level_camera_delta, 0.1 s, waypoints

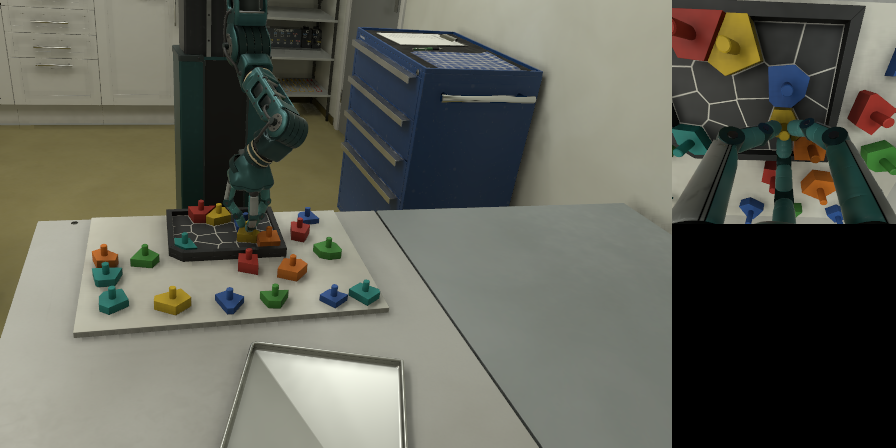R -128 629 1180, -1 100 3, 98 2 -22, 9, tips 0 -13 152, 12 7 152, -11 6 152. Base. Camera 691, 5 46 89, 99 -10 0

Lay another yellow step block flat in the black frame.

R500501500500500500506t500498500i502501500m497502500 B501500500
